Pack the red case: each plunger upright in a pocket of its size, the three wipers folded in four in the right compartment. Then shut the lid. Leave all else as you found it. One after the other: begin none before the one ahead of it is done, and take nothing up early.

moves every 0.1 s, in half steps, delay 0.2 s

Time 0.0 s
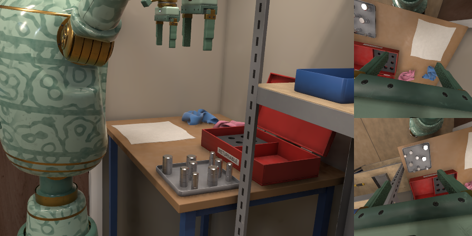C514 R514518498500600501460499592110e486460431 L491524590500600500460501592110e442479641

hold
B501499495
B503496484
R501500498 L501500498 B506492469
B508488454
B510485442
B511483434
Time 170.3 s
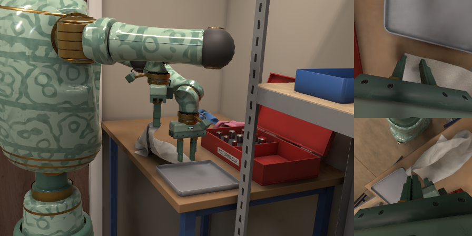C514 R489580532500600500494500600002e522516468 L513611545500600500408500461031e471538600

L497502501500500500490
L498502499500500500490
L500502500500500500494
L500502500501500498495
hold
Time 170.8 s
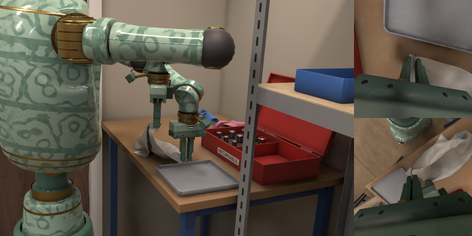C514 R489580532500600500494500600002e522516468 L513611545500600500408500461003e471538601

hold
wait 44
R500494500 L499490508500494500500
R500488500 L497478516499490502500
R500484500 L496462524499486502500
R501480498498502499500 L496452531500480500500
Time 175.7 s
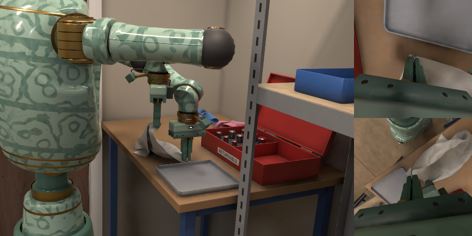C514 R489580532500600500494499600002e522515468 L513611546501600500409501459003e471537601

R502480496 L494450534500478500500
R501480498 L493450536499476502500
R502480501500498500500 L493452538501474503500
R502480501500496500500 L492454540502472501500
R501480498 L490454539500470500500
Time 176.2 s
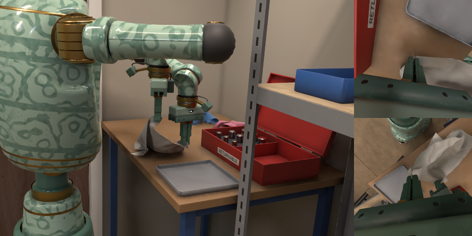C514 R489575532500600500495500600002e522512467 L512599554500600499418500443003e471531612

R501480498500496500500 L490454539500470500500
R504478502 L490454539501470503500
R507478503497496501500 L491454537501470503500
R513474505497494501500 L491452535500468500500
R516472509500492500500 L491450531500466500500
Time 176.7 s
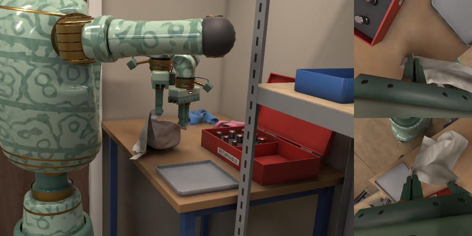C514 R490569532500600500492500600002e521509466 L510586565500600500436500423003e468524623

R518470510501492498500 L492448529500466500500
R518468510500492500500 L495448528502468501500
R518468510500492500500 L495448528501468503500e490480519
R519470510500492500500 L493448527499468502500
R519470510500492500500 L492448529500466500500
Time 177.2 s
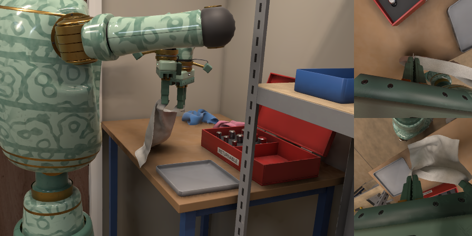C514 R495562534500600499485500599002e521503466 L508572573501600500463500407003e464517631

R517468511500492500500 L492448529502466501500
R519468510500490500500 L493450527502466501500
R521470511500490500500 L494452526500468500500
R529472514500492500500 L498456525500472500500
R538474518501492498500 L501460524500474500500
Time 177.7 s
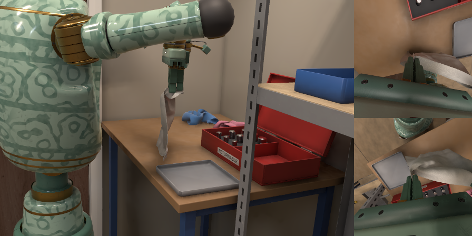C514 R500553537499600500477500597002e520498467 L506559581500600500494500400003e460511636

R546478519501492498500 L503468519500476500500
R550480521500492500500 L506472516502478501500
R553482523500490500500 L506472516501478503500
R553480523501490498500 L506472516500478500500
R552480522501492498500 L506474518500478500500
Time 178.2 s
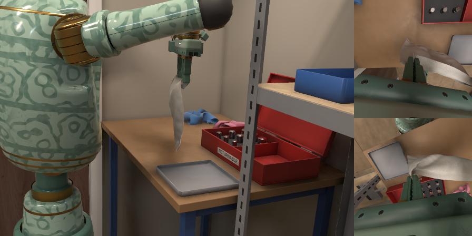C514 R511547542499600500469500595002e519494470 L506549587500600500518500402003e458506639

R550482521499492497500 L504474517500480500500
R542484518501492498500 L503478512500482500500
R531488513 L502486510500488500500
R515494506 L500492504500494500500
L500496500
